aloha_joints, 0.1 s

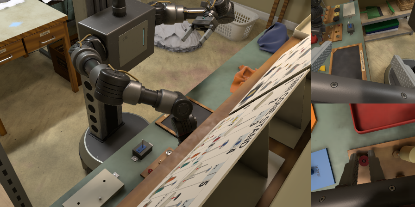R joints 111 30 -126 85 -55 1 -31, 680 -307 34, 38 -3 -92, -7 -100 0, 19. L joints 86 43 -39 125 -65 32 -104, 397 89 308, -9 -87 -48, -89 29 -36, 110. Torso joints 581. Base. Camera 913 -952 980, -41 61 -68, 81 58 4
[1.505, 0.749, -0.673, 2.177, -1.135, 0.555, -1.812, 1.00, 1.942, 0.531, -2.198, 1.479, -0.958, 0.023, -0.537, 0.18, 0.581, 0.000, 0.000, 0.000]

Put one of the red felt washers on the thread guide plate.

[1.505, 0.750, -0.672, 2.178, -1.135, 0.555, -1.812, 1.00, 1.955, 0.534, -2.195, 1.484, -0.969, 0.030, -0.536, 0.14, 0.581, 0.000, 0.000, 0.000]
